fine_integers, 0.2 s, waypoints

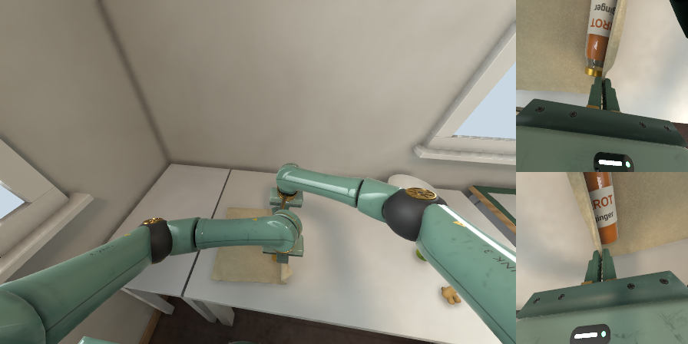R 547 -33 91, 10 0 -99, -2 100 0, 4. L 384 -35 90, 17 -9 -98, 1 -100 9, 4. Base. Head 8 42. Camera 138 12 659, 74 10 -67, 14 -99 0
54721,-3283,9109,-304,30387,-59,430,38395,-3505,9031,30376,270,2581,423,0,0,0,1380,7330

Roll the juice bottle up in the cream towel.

54688,-2061,9153,-315,30282,-304,0,38271,-2286,9081,30114,299,2604,0,21,1,-2,1400,7322
